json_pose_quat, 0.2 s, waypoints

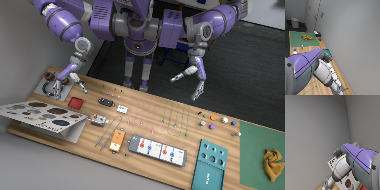R 530 -230 387, 73 28 -63, 44 -89 12, 96, tips 15 -12 123, 21 106 124, 4 106 125, -13 107 122. L 461 256 468, 64 -52 -57, -46 -85 26, 96, tips 15 12 123, 21 -106 124, 4 -106 125, -13 -107 122. Base. Camera 720 97 961, -38 -1 -92, -14 99 5
{"right": {"position": [0.530, -0.230, 0.387], "rotation": [0.044, -0.872, -0.231, -0.429], "gripper": 0.096, "thumb": [0.015, -0.012, 0.123], "index": [0.021, 0.106, 0.124], "middle": [0.004, 0.106, 0.125], "ring": [-0.013, 0.107, 0.122]}, "left": {"position": [0.461, 0.256, 0.468], "rotation": [0.222, 0.870, -0.160, 0.410], "gripper": 0.096, "thumb": [0.015, 0.012, 0.123], "index": [0.021, -0.106, 0.124], "middle": [0.004, -0.106, 0.125], "ring": [-0.013, -0.107, 0.122]}, "base": [0.000, 0.000, 0.000]}

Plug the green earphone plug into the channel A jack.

{"right": {"position": [0.529, -0.230, 0.387]}, "left": {"position": [0.460, 0.256, 0.468], "rotation": [0.222, 0.870, -0.160, 0.411]}, "base": [0.019, -0.030, -0.034]}
